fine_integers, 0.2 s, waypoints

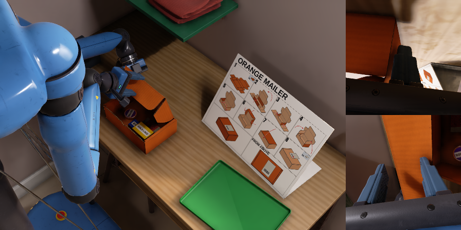R 441 -4 226, 76 1 -65, -65 -1 -76, 53. L 535 80 45, -12 -70 -70, 99 -17 0, 0. Base. Camera -182 -870 1381, 42 46 -78, 74 -68 0
44102,-423,22598,-17123,16958,-7863,5271,53490,7980,4464,19240,16211,-8007,0,0,0,0

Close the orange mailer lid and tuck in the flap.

43683,-439,20453,-18175,18089,-6669,5300,53502,7979,4454,19240,16211,-8008,0,0,-2,2
